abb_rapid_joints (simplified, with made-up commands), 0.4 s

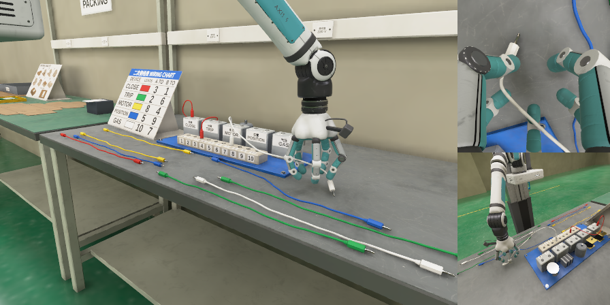R joints 38 79 54 -5 43 -133, 600 -434 46, 1 -8 -100, -15 98 -8, 60, tips 0 -38 147, 36 -11 147, 22 30 147, -22 30 147, -36 -11 146. Torso joints 851. Camera -80 -672 302, 77 57 -29, 59 -80 2
MoveAbsJ [37.6,79.3,53.8,-4.9,43.5,-133.0], v10, fine, tool0;
g_MoveTo 59.7;
Set_thumb [0.0,-38.2,146.5];
Set_index [35.9,-11.5,146.7];
Set_middle [22.4,30.5,146.7];
Set_ring [-22.0,30.5,147.0];
Set_little [-36.0,-11.4,146.4];
Set_torso [851.5];

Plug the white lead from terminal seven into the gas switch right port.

MoveAbsJ [37.3,79.6,52.9,-4.8,44.0,-132.8], v20, fine, tool0;
g_MoveTo 59.9;
Set_thumb [0.0,-37.9,146.5];
Set_index [35.8,-11.3,146.8];
Set_middle [22.6,30.8,146.6];
Set_ring [-22.3,30.8,147.0];
Set_little [-36.2,-11.7,146.3];
